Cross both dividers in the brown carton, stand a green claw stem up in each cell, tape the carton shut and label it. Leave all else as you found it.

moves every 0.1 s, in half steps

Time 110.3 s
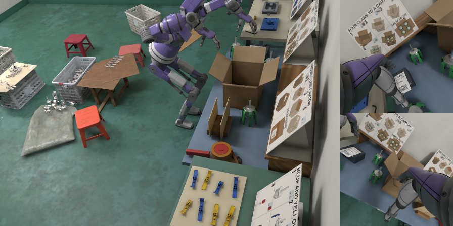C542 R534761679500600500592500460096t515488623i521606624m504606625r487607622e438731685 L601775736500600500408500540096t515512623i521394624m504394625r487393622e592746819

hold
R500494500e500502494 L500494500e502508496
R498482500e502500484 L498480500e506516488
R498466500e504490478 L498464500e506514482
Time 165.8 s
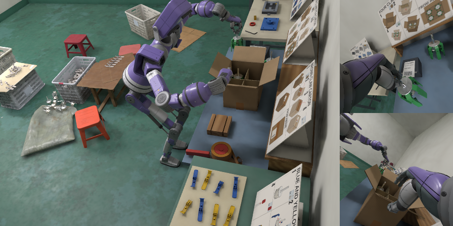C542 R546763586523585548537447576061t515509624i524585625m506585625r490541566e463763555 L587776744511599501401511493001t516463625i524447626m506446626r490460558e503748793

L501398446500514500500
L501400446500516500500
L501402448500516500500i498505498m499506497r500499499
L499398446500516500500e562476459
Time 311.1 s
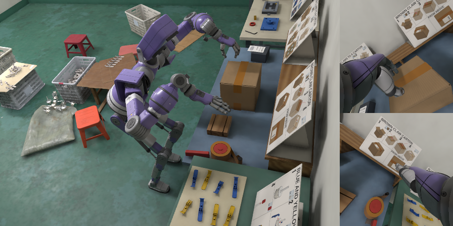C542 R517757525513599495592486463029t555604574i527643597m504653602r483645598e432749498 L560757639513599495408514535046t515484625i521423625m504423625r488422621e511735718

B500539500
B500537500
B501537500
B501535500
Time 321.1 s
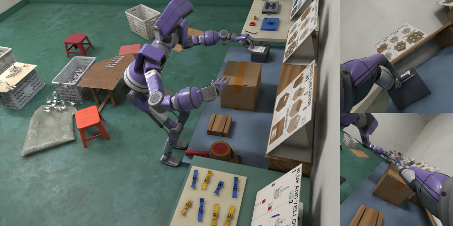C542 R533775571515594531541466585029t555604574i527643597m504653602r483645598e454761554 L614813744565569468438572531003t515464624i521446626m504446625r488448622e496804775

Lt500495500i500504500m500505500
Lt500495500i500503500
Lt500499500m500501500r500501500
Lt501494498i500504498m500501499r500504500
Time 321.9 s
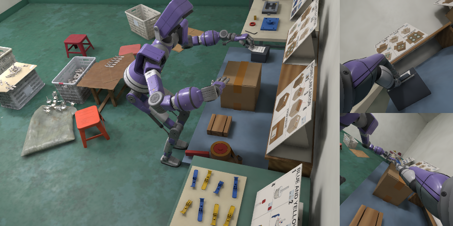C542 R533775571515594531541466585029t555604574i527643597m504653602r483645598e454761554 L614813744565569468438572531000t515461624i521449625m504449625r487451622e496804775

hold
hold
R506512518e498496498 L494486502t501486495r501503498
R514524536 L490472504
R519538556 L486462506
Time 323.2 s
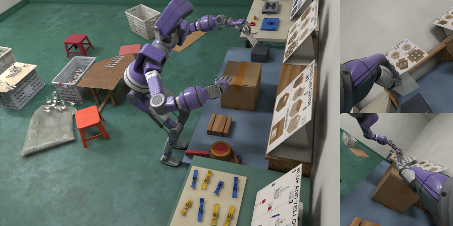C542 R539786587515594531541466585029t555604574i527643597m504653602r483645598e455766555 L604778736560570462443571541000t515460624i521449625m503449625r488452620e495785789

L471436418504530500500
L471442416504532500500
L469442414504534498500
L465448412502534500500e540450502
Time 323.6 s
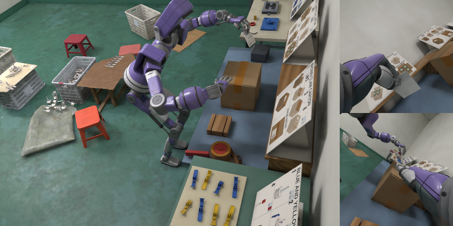C542 R539786587515594531541466585029t555604574i527643597m504653602r483645598e455766555 L598766718550572451454570555000t515460624i521449625m503449625r488452620e503776790

L461452412498534500500e536448502
L457458412496536500500
L455466414494536500500
L453472414492536502500
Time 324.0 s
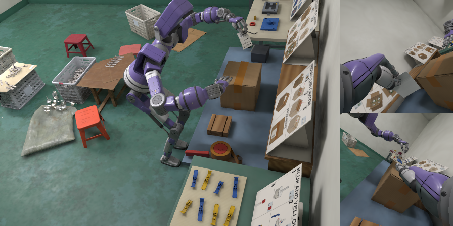C542 R539786587515594531541466585029t555604574i527643597m504653602r483645598e455766555 L588758699536570439469571563000t515460624i521449625m503449625r488452620e511766790

L455480420490534502500
L455484418490536502500
L453486412490538502500
L455490406492538502500
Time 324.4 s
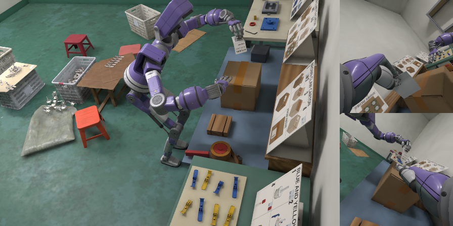C542 R539786587515594531541466585029t555604574i527643597m504653602r483645598e455766555 L577755681517567427484575565000t515460624i521449625m503449625r488452620e520769783

L459494404494536500500
L461496402496538500500
L465498400500538500500
L471504398502536500500e565518403
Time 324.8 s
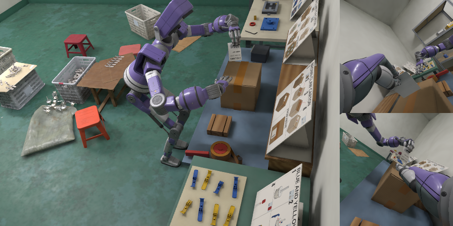C542 R539786587515594531541466585029t555604574i527643597m504653602r483645598e455766555 L569754660496566425502575566000t515460624i521449625m503449625r488452620e535779765

L473506394504536498500
L475508398504534498500i499509496m501505498r500499500
L475508398506534498500
L481506416506526498500
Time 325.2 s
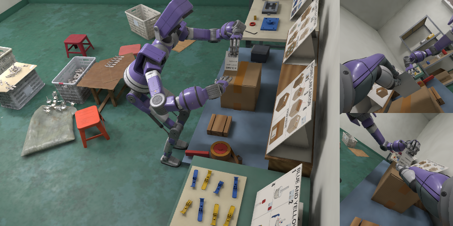C542 R539786587515594531541466585029t555604574i527643597m504653602r483645598e455766555 L563756638478569431520573566000t515460624i521449625m504449625r488452620e547780742

L487504442504518498500
L494502472500510498500
L498502490
hold
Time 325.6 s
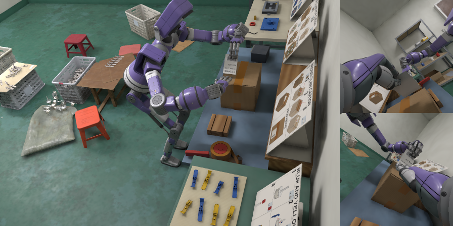C542 R539786587515594531541466585029t555604574i527643597m504653602r483645598e455766555 L561757633475569433525572565000t515460624i521449625m504449625r488451620e549779733

hold
hold
hold
L502498502
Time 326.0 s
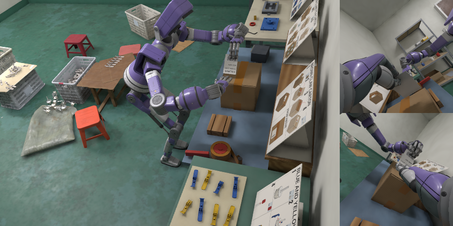C542 R539786587515594531541466585029t555604574i527643597m504653602r483645598e455766555 L561757633475569432525572565000t515460624i521449625m504449625r488451620e549779733

hold
hold
L500500502
hold
hold
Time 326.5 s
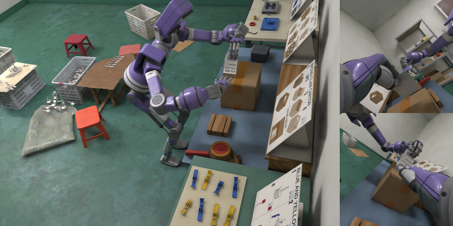C542 R539786587515594531541466585029t555604574i527643597m504653602r483645598e455766555 L561756633475569432525572565000t515460624i521449625m504449625r488451620e549779733

L504516510
L510532520500498500500e490512524
L514544528
L514548532500498498500
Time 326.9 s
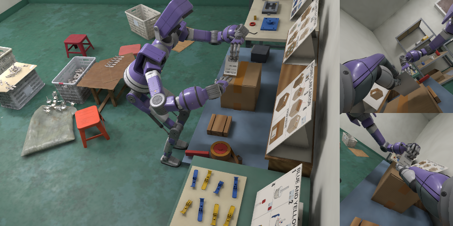C542 R539786587515594531541466585029t555604574i527643597m504653602r483645598e455766555 L563762637476569432524572565000t515460624i521449625m504449625r488451620e547782737

L512548530500498498500
L510546528
L508544524
L508540520
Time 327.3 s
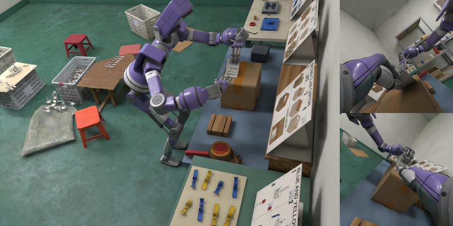C542 R539786587515594531541466585029t555604574i527643597m504653602r483645598e455766555 L565770642477569432524572565000t515460624i521449625m504449625r488451620e543787742

L506536516
L506530514
L504526510
L504524508
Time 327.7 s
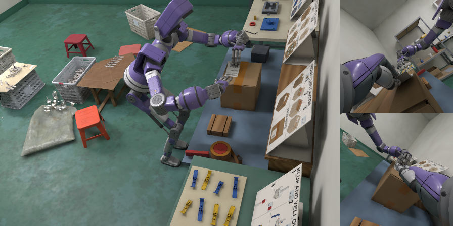C542 R539786587515594531541466585029t555604574i527643597m504653602r483645598e455766555 L566778645477569432524572565000t515460624i521449625m504449625r488451620e541790743

hold
L502504502
hold
hold
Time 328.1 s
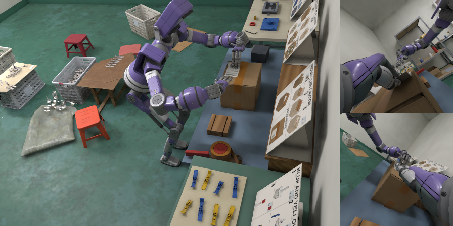C542 R539786587515594531541466585029t555604574i527643597m504653602r483645598e454766555 L567780646477569432524572565000t515460624i521449625m504449625r488451620e541790744

R508506518
R516512538
R523518558
R527520568
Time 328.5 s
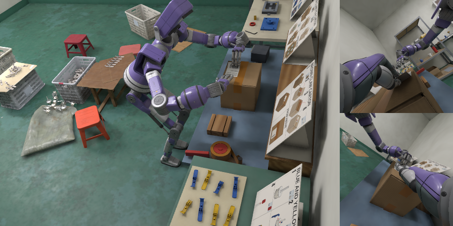C542 R542788594515594531541466585029t555604574i527643597m504653602r483645598e457767555 L567780646477570432524572565000t515460624i521449625m504449625r488451620e541790744

R527522572
R525522566
R519524550
R514526532
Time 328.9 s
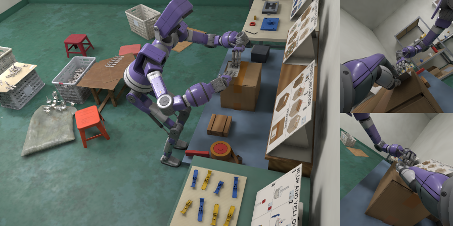C542 R547793607515594531541466585029t555604574i527643597m504653602r483645598e463771558 L567780646477570432524572565000t515460624i521449625m504449625r488451620e541790744

R506528516
R502532506500498500500e500506502
R500532502
R500530500r500497502 Lt501488496m501506497r500499500
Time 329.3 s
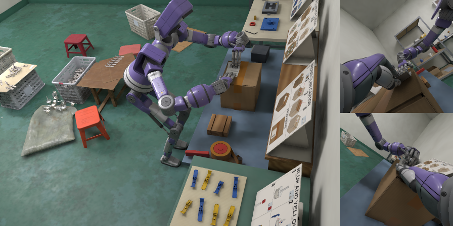C542 R548798609515594531540465585031t555604574i527644596m504655600r483646597e463773558 L567780646477570432524572565000t515460624i521449625m504449625r488451620e541790744

R500524500r500497503
R500520500r500496504
Rr499496505
Ri500497504r499495505
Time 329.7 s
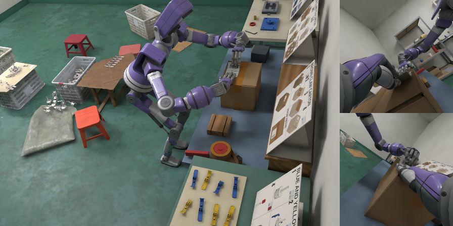C542 R548799610517593534539462584032t555604574i527646593m504657598r483647595e462774559 L567780646477570432524572565000t515460624i521450625m505449625r488450620e541790744

Ri500496505m500496505r499495505 Lt501491497i499507498m500504498
Rr499495504 L500498500t500497499i500502499m500501499
Ri499495506m500495506r499494504 L500496500t500501500i500499500m500499500
Ri499494507m500495506r499497502 L500494500t500501500i500498500m500498500r500498500
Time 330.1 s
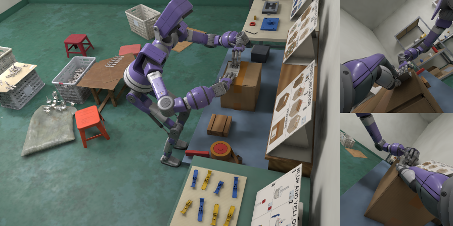C542 R548799610517592534539462584032t555604574i527646594m504656598r483647595e462775559 L567780646477570432524572565000t515461624i521449625m505449625r488450620e541790744

Rm500495507r499496502 L502494500t500502500i500498500m500498500r500497500
Ri500493508m501494507r499498500 L502492500t501502500i500497500m500497500r500496500
Ri500493509m501493509r499498501 L502492500t501505499i500492500m500493500r500493500
Ri500492509m501494508r499497503 L502492502t500511499i500487500m500488500r500487501e504492506
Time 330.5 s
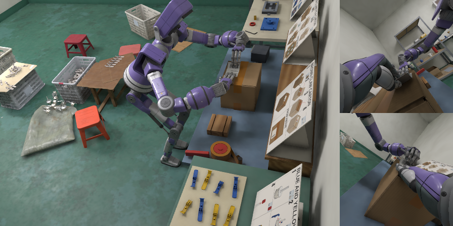C542 R548800610517592534539462584033t555604574i527646594m504657598r482646593e463775559 L566779646477570432524572565007t515467625i521445625m505445625r488446620e541790743

Rm500493509 L504492506t500517498i500483500m500484500r500483501
Ri499493508r500496505 L508490518t501521498i500482500m499482500r499481501
Ri499492509m500492509 L514486534t501519498r499488500
Ri499491510m500491510r500496505 L520484546500498498500t501516498r500493500
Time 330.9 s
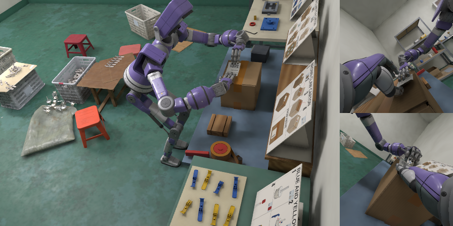C542 R548799610517592534539462584032t555604574i527646594m505657598r481646594e463775559 L567778647476569432524572565039t515481624i521427625m504427625r488427622e541789745

Rm500491509r500496505 L521482552500496498500
Rr500496506 L521476554500492500500
Ri499490510m499490510r501496506 L523472558502488500500t499504499r500499500
Ri499490510m499490511r501496506 L521464558502480500500t499499500e483474558
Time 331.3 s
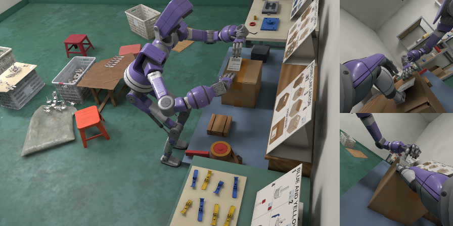C542 R548799610517593534539462584031t555604574i527645595m505655599r482646596e463775559 L571773659481569430521572566057t516495622i521423625m504423625r488423621e539786752

Ri499490510 L521454562502472500500t499496501e475468572
Ri499489511m499490510r501495506 L519450564500468500500t500494501e469466572
Rm499489511 L521452562500468500500t500493501e467468566
Rm499489511r501495506 L517462548500476500500t500495501e473470552
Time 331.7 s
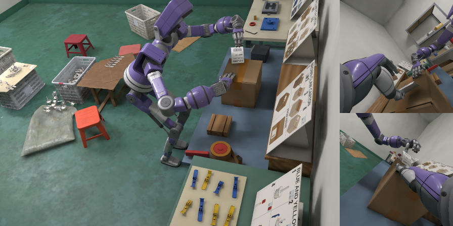C542 R548799610517592534539462584030t555604574i527644596m505654600r482645597e463774559 L576763672496569428507572569051t515489623i521423625m504423625r488422621e534779766

Rm499489511 L514474534500482502500t499496501
Rm499489512 L508486516t499497501
Ri499489511m499488512 L504496504500498500500t500497501
Rr501496505
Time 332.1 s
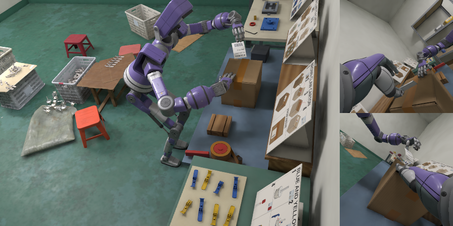C542 R548799610517592534539462584030t555604574i527644596m505654601r482645597e463775559 L578759677502569428501572569047t515485624i521423625m504423625r488422621e531776771

hold
Rr501497504
hold
Rr501496504 L502502496t500501500
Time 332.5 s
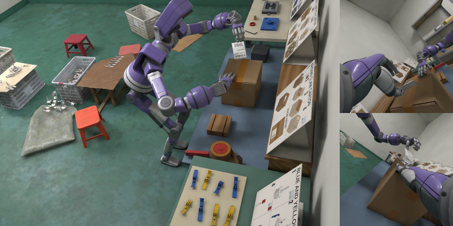C542 R548799610517592534539461584030t555604574i527643597m505654601r482645598e463775559 L578759677502569428501572569045t515483624i521423625m504423625r488422621e531776771

Ri499490510
Rr501497503 L502502496
Rm499488512 Lt500501500
Rr501496503
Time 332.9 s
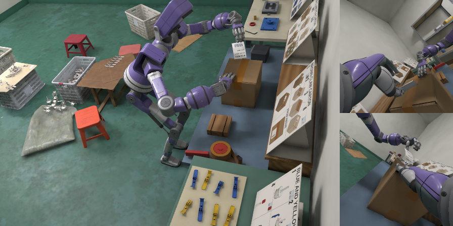C542 R548799610517592534539461584030t555604574i527643597m505654601r482645598e463775559 L578759677502569428501572569046t515484624i521423625m504423625r488422621e531776771

hold
hold
R498502494r502495505
R498478496
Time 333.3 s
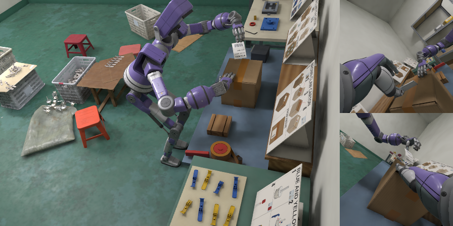C542 R548799610517592534539462584030t555604574i527643597m504654602r482644597e463774559 L578759677502569428501572569047t515484624i521423625m504423625r488422621e531776771

R504470528492502506500 Lt501501500
R509474576494504504500i499493506m499491508r500501500
R509492580i500502498m499494505r499503498e530494508
R506508544i501507493m500498502r499504497
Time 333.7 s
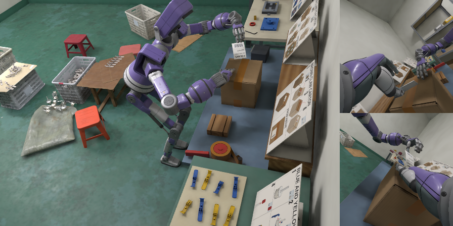C542 R550794621515594531541466584018t555604574i526633607m503642613r484642601e468773560 L578759676502569428501572569047t516485624i521423625m504423625r488422621e531776771

R504530512i501509492m500500499r499503497
R500550502i501507493m501501499
R500548500m501500500 Lt499500500
R500534500m501498503
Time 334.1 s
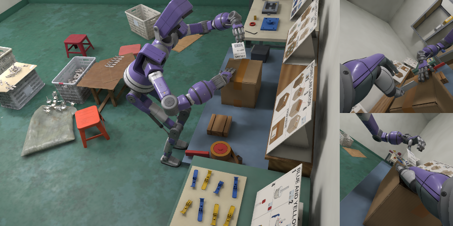C542 R550799623517593533541463583030t555604574i527644596m503654601r483646597e467775560 L578759676502569428501572569047t516485624i521423625m504423625r488422621e531776771

Ri500499501m501495505
Rr499499501
R500498502i500497504m501493507r499498502
R500472502i500496504m502493508r499497503
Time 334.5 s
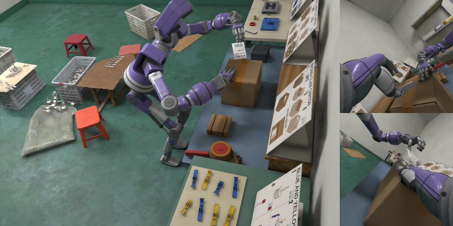C542 R550799623517593534541462583031t555604574i527645595m503655600r482647595e467776560 L578759676502569428501572569047t515485624i521423625m504423625r488422621e531776771

R506464516i500496504r500497503
R514468536i500499501m502494507r500499501
R514490536i500501499m500502498 Lt500499500
R510508522m499504496r500501499
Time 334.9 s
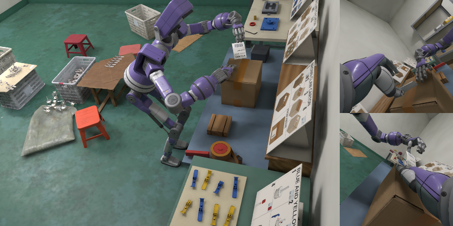C542 R552793629515594531541466584026t555604574i527642598m505648608r482644598e473773562 L578759676502569428501572569047t515485624i521423625m504423625r488422621e531776771

R504530508i500501499m499505494
R500548502e494514502
R500542500
Rm500499502
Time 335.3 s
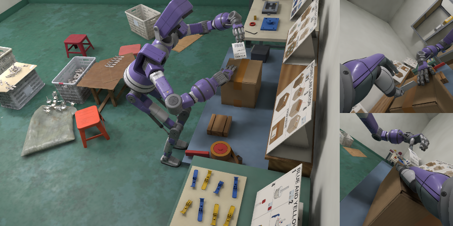C542 R553799629516593532541464584033t555604574i527646593m505657597r482647594e472776562 L578759676502569428501572569047t515485624i521423625m504423625r488422621e531776771

Rm500499502r500498503
Rm500497504
R500496500i500496505m500495506
R500470500m500495507r501495506
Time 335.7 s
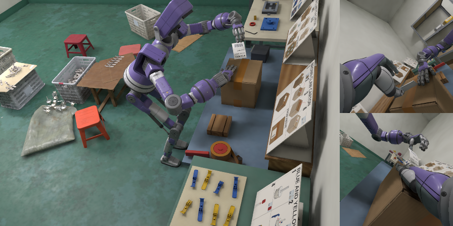C542 R553800629517593533541463583033t555604574i527647592m505658596r482648593e472776562 L578759676502569428501572569047t515485624i521423625m504423625r488422621e531776771

R506462516i500495506m500495507
R514466536i500498503m500497504r500498502
R516488540i500500501m500499500r500500499
R510508526i500501499r500501499
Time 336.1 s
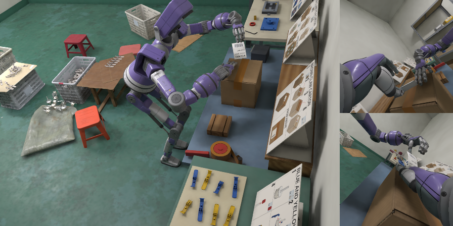C542 R554793634515594531541466584028t555604574i527642598m504652604r483644599e478774564 L578759676502569428501572569047t515485624i521423625m504423625r488422621e531776771

R504530508m500502498r500501499
R500546502i500500499
R500540500i500499500
R498528500i500501499m500498502
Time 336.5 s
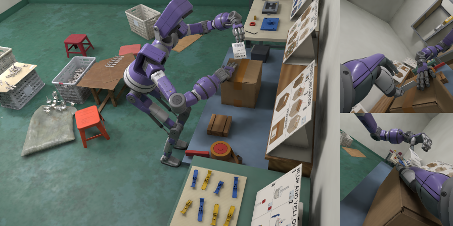C542 R555799636516593532541464584032t555604574i527645595m504656599r482647595e477777565 L578759676502569428501572569047t515485624i521423625m504423625r488422621e531776771

Rm500496504
R500518500m500496504r500497503 Lt501500499
Ri500498501r500497504
R500506500m500496505
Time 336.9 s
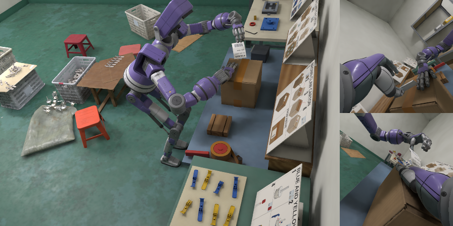C542 R556800636517593533541462583033t555604574i527647593m504657597r482648594e476778565 L578759676502569428501572569047t515484624i521423625m504423625r488422621e531776771

R498486500i501498502m500494507e510478496 Lt500501500
R496464492i501497503m500495505r500495506e506468492
R488452474494504504500i501497502m500495505e492466484 Lt500501501
R477448452498506502500i500501498m500500501r500499500e468470476
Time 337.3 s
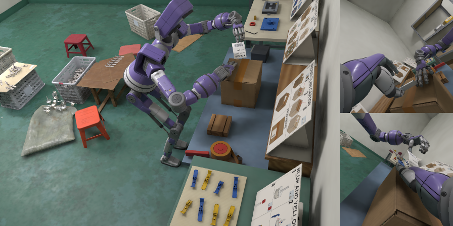C542 R555794634516594531542465584027t555604574i527641600m504651603r482643599e476773564 L578759676502569428501572569048t516485624i521423625m504423625r488422621e531776771

R461456426498508500500m500501500r500501498e440472465 Lt499500501
R453466408500508500500m500502498r500502498e422472463
R449470399500510502500 Lt499499500
R449468401500510500500i500503496m500501499
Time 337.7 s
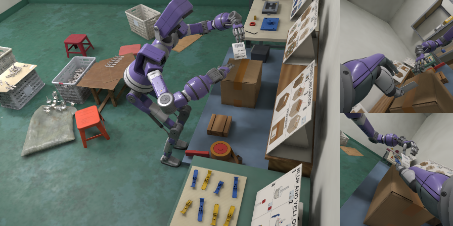C542 R545785616518594530548466581028t555604574i527641600m504653602r482645597e462767556 L578759676502569428501572569048t515486625i521423625m504423625r488422621e531776771

R449468401500508500500
R449470401500508502500
R451470399500510502500
R455472410500510502500
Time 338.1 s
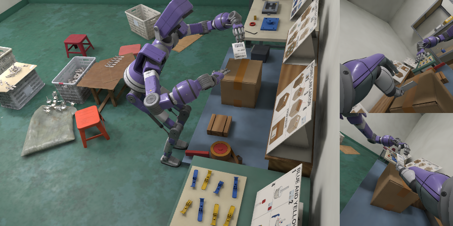C542 R535779596520594528553466578029t555604574i527641600m504654602r482645598e445762553 L578759676502569428501572569047t515485625i521423625m504423625r488422621e531776771

R465478432500506500500
R476486454498504500500 Lt501500500
R490496478
R498498494
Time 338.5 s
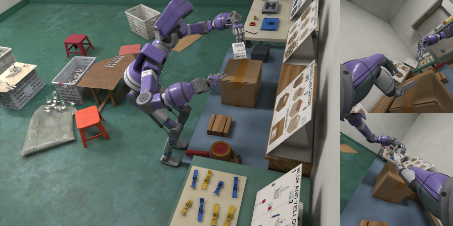C542 R529776585521594527556466576029t555604574i526641600m504653602r482645598e438759553 L578759676502569428501572569047t515485625i521423625m504423625r488422621e531776771

hold
hold
R512512510500494500500e516504500 L498482500t500504499i500496500m500496500r500496500
R526524520500490500500e534512500 L498462496t500511499i500490500m500490500r500491500
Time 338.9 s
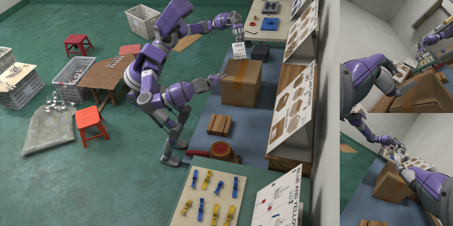C542 R530776586520594527554466577029t555604574i527641600m504653602r482645598e440759553 L578758676502569428501572569048t515485624i521423625m504422625r488422621e532776771

R542536532500484502500 L492446478500506500500t500519499i500485500m500486500r500486500
R550544541500480500500 L484442456500512500500t500525498i500483500m500483500r500484500
R546540536500480500500 L477456432500520500500t500524496i500484500m500483500r500482500
R530530524500486500500 L471478418500524502500t500520495i500489500m500485500r500485500
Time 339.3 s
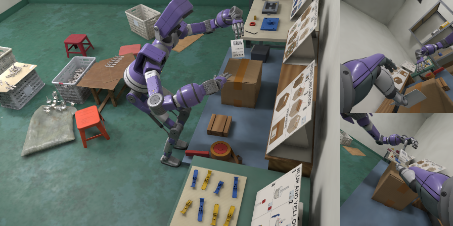C542 R538783592517594530545466582029t555604574i527642600m504653602r482645598e453765554 L576748670498570428505572569087t515507623i521405626m504406625r488406622e539773763

R514514512 L465488412500526502500t501512495i500492499r500490500
L465490410500526502500t501505498e541496420
R500500500 L465490412500526500500t500499500e537490418
L469492418500524500500t502495502e529492420
